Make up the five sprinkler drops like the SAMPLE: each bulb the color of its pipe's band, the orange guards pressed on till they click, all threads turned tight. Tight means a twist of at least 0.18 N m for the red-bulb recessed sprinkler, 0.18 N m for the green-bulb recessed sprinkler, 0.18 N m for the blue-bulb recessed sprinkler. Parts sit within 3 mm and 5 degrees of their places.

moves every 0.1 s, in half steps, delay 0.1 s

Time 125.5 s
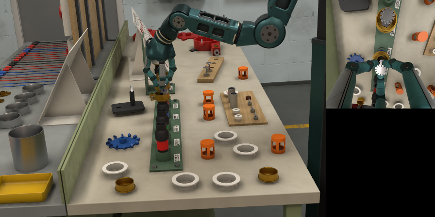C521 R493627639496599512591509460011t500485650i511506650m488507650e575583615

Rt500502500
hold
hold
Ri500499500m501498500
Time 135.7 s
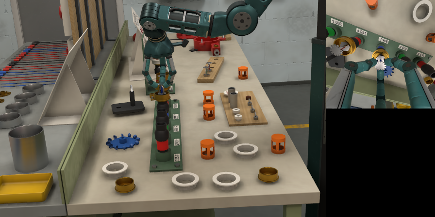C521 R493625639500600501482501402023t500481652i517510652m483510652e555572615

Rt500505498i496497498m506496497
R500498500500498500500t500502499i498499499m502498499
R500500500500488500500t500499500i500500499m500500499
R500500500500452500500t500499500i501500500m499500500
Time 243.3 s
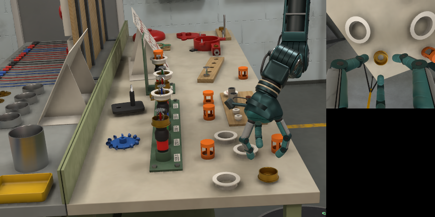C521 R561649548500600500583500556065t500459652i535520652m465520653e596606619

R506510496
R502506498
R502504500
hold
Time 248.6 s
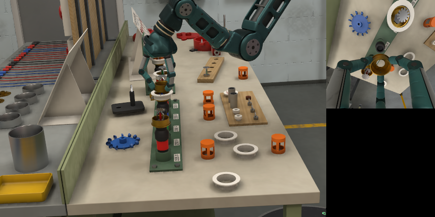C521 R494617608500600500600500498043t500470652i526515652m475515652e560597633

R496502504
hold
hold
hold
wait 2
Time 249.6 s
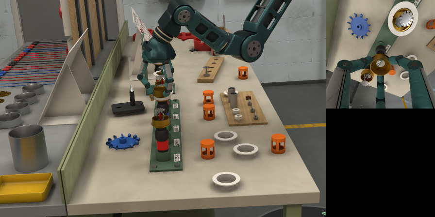C521 R493625611500600500600500497043t500470652i526515652m475515652e562600636

R498556506i481487491
R500540502i481487491
R500526500i481487491
R500520500i481487491
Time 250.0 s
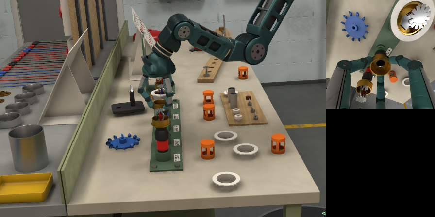C521 R493634611500600500600500497043t500470652i526515652m475515652e565602638

R500512500i481487491
Ri481487491
Ri481487491
Ri481487491
Rt500512496i485490494m515492494
Rt500504499i495497499m505497499
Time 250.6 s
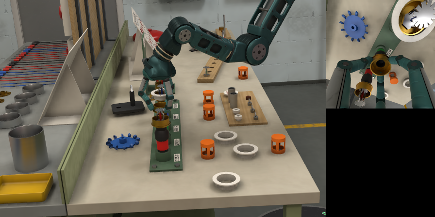C521 R493635611499600500600501497044t500469652i527515652m474515652e565602638

Rt500499500i501500500m499500500
Rt500499500
Rt500498500i501501500m499501500
Rt500498500i502501500m498501500
Rt500495500i504502500m495503500
Rt500495500i505503500m494504500
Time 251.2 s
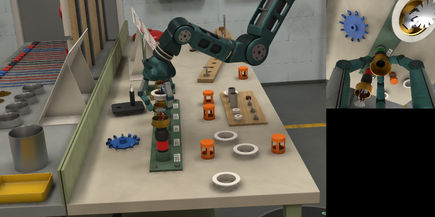C521 R493636611500600500600500497050t500466652i529517652m472516652e566603638

hold
Ri502501500m498501500
R500498500
R500492500
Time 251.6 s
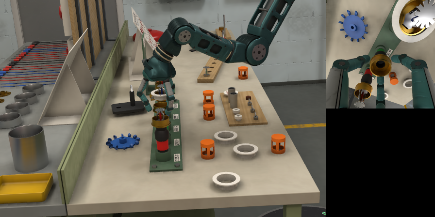C521 R493636611500600500600500497060t500462652i533519652m467519652e566603638

R500482500
R500476500
R500470502
R503460512500504498500
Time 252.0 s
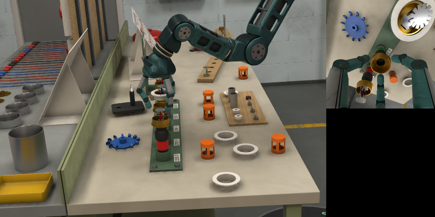C521 R493632611499600500600500497060t500462652i533519652m467519652e564602637

R509450526500508498500
R515450557500514500500
R524456587502520500500
R529470603502526498500
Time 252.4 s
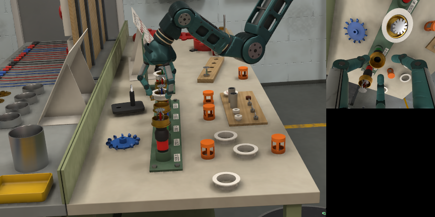C521 R495622620499600500599501490060t500462652i533519652m467519652e563602641

R531480610500528498500
R531490612500528498500
R533496612500528498500
R533502612502528498500
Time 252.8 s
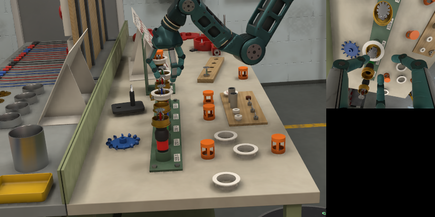C521 R501618640500600499596500473060t500462652i533519652m467519652e565605648

R531504610502528500500
R531506610502526500500
R531508610502526498500
R531510610502528498500
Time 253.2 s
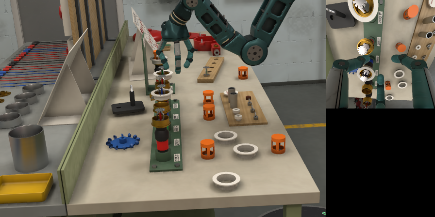C521 R508619666499600500588500452060t500462652i533519652m467519652e571608660

R531512610500528500500
R531512610500528500500
R531514610502528500500
R531516610502528500500
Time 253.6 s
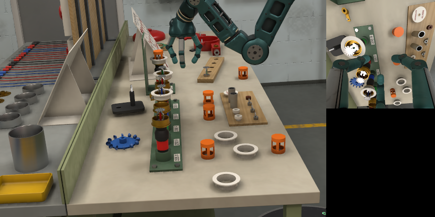C521 R515621690500600499576500435060t500462652i533519652m467519652e575610668

R531518608502526498500
R531518608502526498500
R531518608502528500500
R531520608502528500500
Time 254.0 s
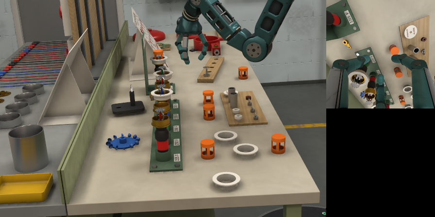C521 R522625713500600499561499421060t500462652i533519652m467519652e578609676

R531520610502526500500
R529522607502526500500
R529524607502528500500
R529526607502528500500
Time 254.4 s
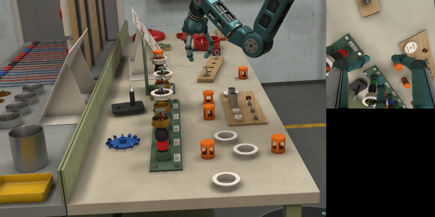C521 R528630736500600499544499410060t500462652i533519652m467519652e579607685

R529528607502526500500
R529530605502526500500
R529532603502526500500
R526532593502524500500
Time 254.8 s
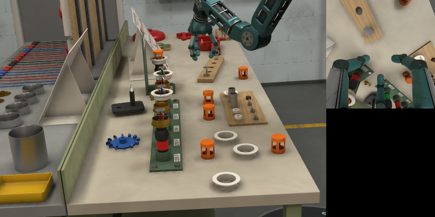C521 R534635755500600499528499404060t500462652i533519652m467519652e579604693

R521532577502520500500
R512526553504514500500
R507520528
R501512512502502500500
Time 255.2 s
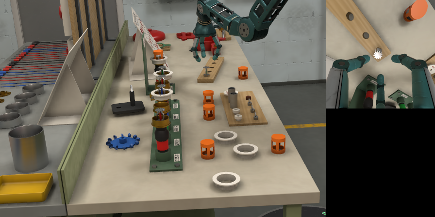C521 R539643773501600499513499401060t500462652i533519652m467519652e578599703

R500508504
hold
hold
hold
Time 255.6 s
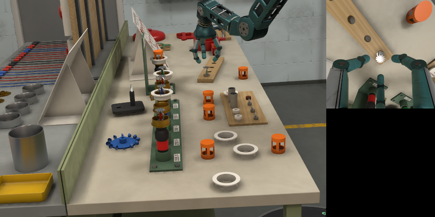C521 R539644774500600500513500401060t500462652i533519652m467519652e578598703

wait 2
R500502500
R500504500t500502500i499499500m502499500
R500520500t500508500i494496500m507496500
R500536500t500511500i491495500m510494500
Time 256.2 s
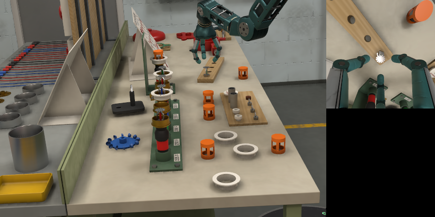C521 R539645774500600500513500401058t500463652i533519652m468519652e578599703

R500542500t500510500i491495500m509495500
R500538500t500502500i497498500m504498499
R500524500t500507498i490494497m510494496
Rt500501500i498499500m501499500
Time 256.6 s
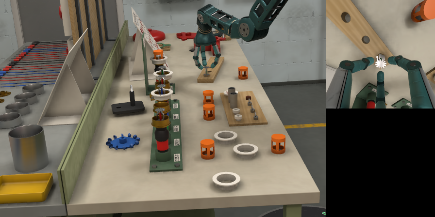C521 R539653774501600500513499401039t500472652i525514652m477513652e579599702

Rt500504499i495497499m505497499
Rt500498501i502501502m497502502
Rt500502500i497498500m502499500
Rt500502501i499499501m501499501
Rt500503501i497498501
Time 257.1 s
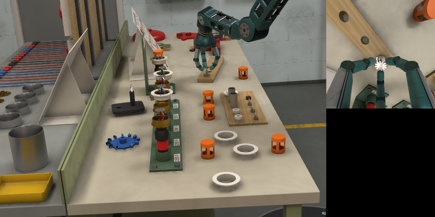C521 R539653774500600500513500401029t500477652i519511652m481511651e579599702

Rt500503501i497498501m502499501
Rt500504500i496498500m503498500
Rt500502499i497498498m502499499
Rt500503498i496497497m504498498
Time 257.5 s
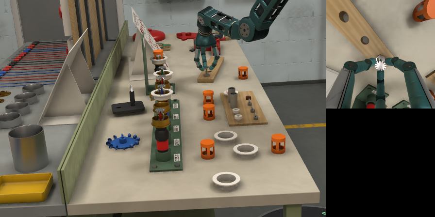C521 R539653774500600500513500401025t500479653i518510653m482510652e579599702

R500496500
R500492500
R500486500
R500478500i497498499
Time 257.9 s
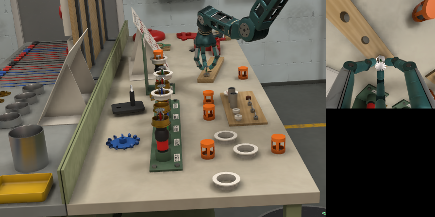C521 R539652774500600500513500401024t500479652i518510652m482510652e579599702

R500468500
R500460498
R498452492500498500500t500503499i495497498m504497498
R493446480500494500500m505497498
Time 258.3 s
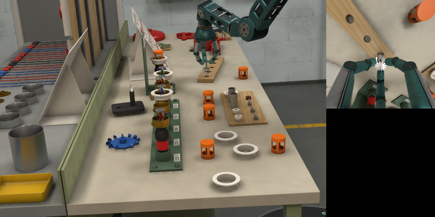C521 R539644773500600500513500401024t500479652i518510652m482510652e578599702

R486440455500488500500t500504498
R481436431500480500500
R476440413498476500500
R474448405498474500500t500503499
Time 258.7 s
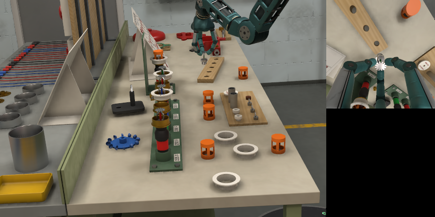C521 R535631760500600501526501403024t500480651i518510652m483510652e578602697

R472456403498472500500m505497497
R470462403498470500500
R471466399498470498500
R471468397498472498500
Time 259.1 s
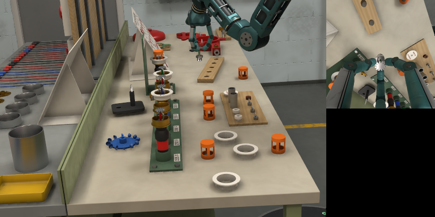C521 R529622740500600501545501411024t500479652i518510652m483510651e576605688

R471472397498472500500
R471474397498470500500
R471476397498470500500
R469476396498470500500
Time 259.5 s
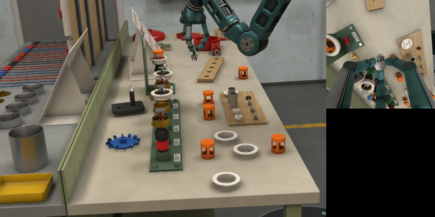C521 R523617718500600501563501422024t500479652i518510652m483510651e574607680

R469478396498470500500
R469480394498470500500
R471482397498470500500
R471482397498470500500
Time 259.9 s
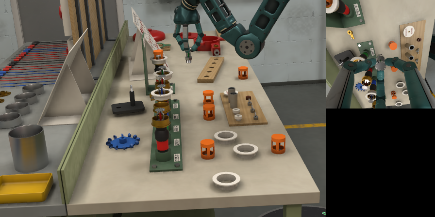C521 R518613699500600501577501436024t500479652i518510652m483510651e571607674

R471484397498470500500
R469486394498470500500
R469488394500470500500
R471488395500470500500
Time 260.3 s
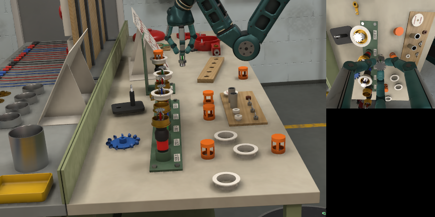C521 R510609674500600501590500457024t500479652i518510652m483510651e565605662

R471490395498470500500
R471492397498470500500
R469494396498470500500
R469496394498468500500
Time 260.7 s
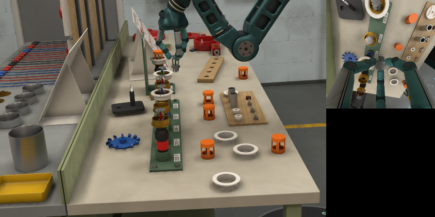C521 R505608654500600501597500475024t500479652i518510652m483510651e562603655

R471498393498468500500
R471502395500470502500
R471506395498470502500
R471510399498472500500
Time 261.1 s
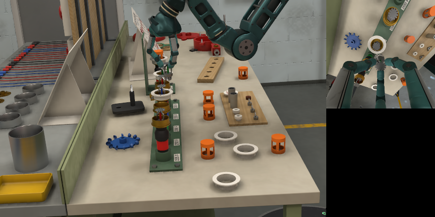C521 R498608629500600501600500501024t500479652i518510652m483510651e558599643

R474518411498474500500
R477524425498478502500
R486526451498486502500
R493522476500492502500
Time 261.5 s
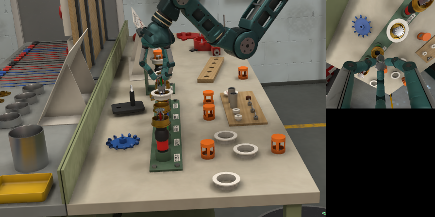C521 R493613613501600500599499516024t500479652i518510652m483510651e557596636

R496516492
R498510498i495496498m504497499
R500506500
hold
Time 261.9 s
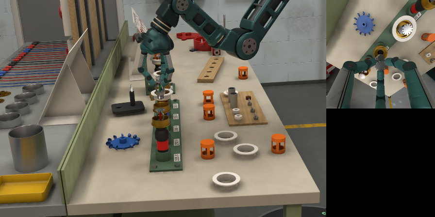C521 R493615611500600500598500518024t500479652i517510652m483510652e558597636

hold
hold
hold
R502520500
R502542500
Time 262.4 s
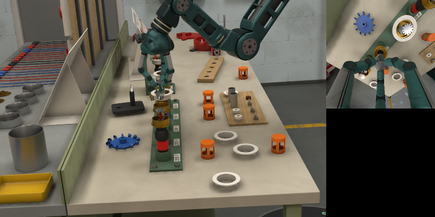C521 R493616611500600500598500518024t500479652i517510652m483510652e559598637

R502546500
R500534500i495496498m505497498
R500524500
R500518500
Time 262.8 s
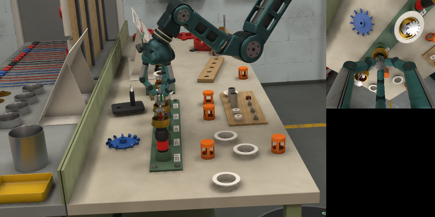C521 R493624611500600500598500518024t500479652i517510652m483510652e562600638

R502510500
R502504500i496496497
Ri496496498m504497498
Ri496496498m504497498
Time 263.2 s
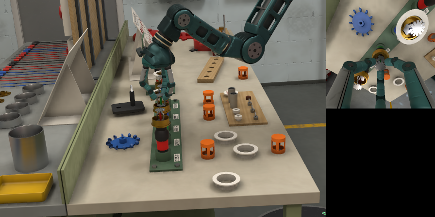C521 R493626611500600500598500518023t500479652i517510652m483510652e563601638

R502500500500508500500t500505498i497496498
R502500498500546500500i497496498m504497498
R500500498500588500500i497496498m503497498
R500498498500610500500i497496498m503497498
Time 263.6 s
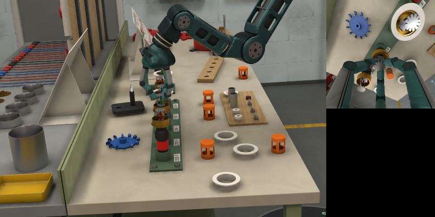C521 R493627611500600500599500486022t500479652i516509651m484509651e562600635

R498498498500616500500i497496498m503497498
R498498498500616500500i498496499m503497499
R498496500502608502500i498496499m502497499
R498496500502570502500i498496499m502497499
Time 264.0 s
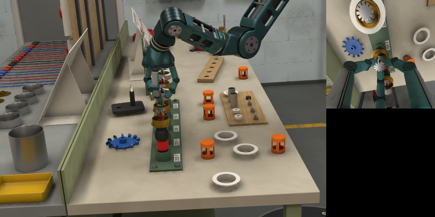C521 R493627611500600499558499418022t500479652i516510652m484509651e556592628

R500496500i497496498m503497498
Ri497496498m503497498
Ri497496498m503497498
Rt500503499i498497499m502497499
R500494502500498500500t500501500i499499500m501499500
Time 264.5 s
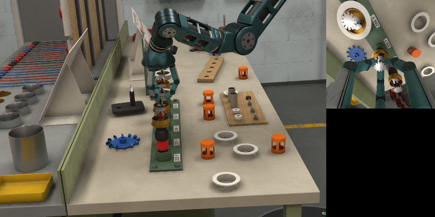C521 R493627611500600500548500412022t500479652i517510652m484509651e555590627

R500490504500490500500t500499500i501500500m499500500
R500492504500456500500t500499500i501501500
R500496502500422500500t500498499i501501499m499501499
R502500502500404500500t500497499i501501499m498501499
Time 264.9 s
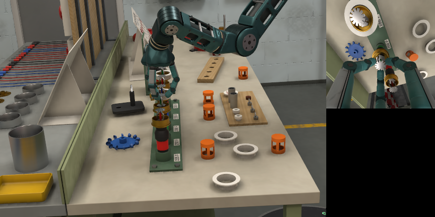C521 R492625611500600500566500424026t500478652i519511652m482510652e556592628

R500500502500400500500t500497500i502501500m498501500
R500500502500400500500t500499500i502501500
R500500500500408500500t500499501i502501501m498501501
R500500500500442502500i502501501m498501501
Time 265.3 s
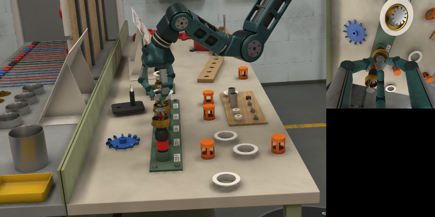C521 R492625611500600500599500487031t500475652i520512652m480511651e561598634

R500500500500478502500t500499501m498501501
hold
Rt500499500i501501500m499501500
hold
hold
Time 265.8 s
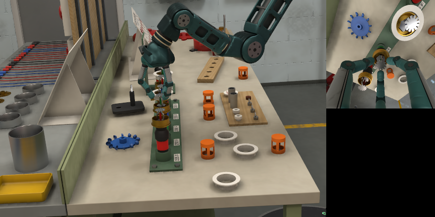C521 R492625611499600500600501504035t500474652i522513653m478513652e562600637

R500502502
R502502502
hold
hold
hold
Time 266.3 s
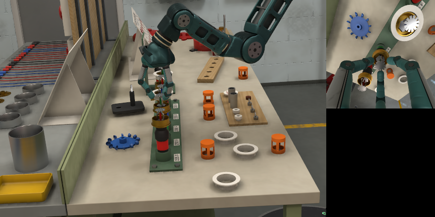C521 R493625612500600500600500504036t500474652i523513653m478513652e562600637

R478500499
R460500496
R475498481
R505500468
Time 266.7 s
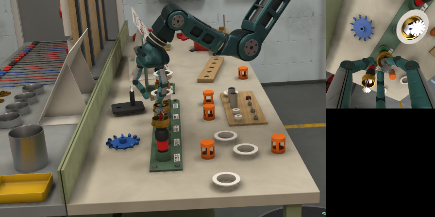C521 R488625610500600500600500504036t500474652i523513653m478513652e559597636

R531500471
R547500480i494497498
R546496498i491495497
R537496518500500500500i491495497
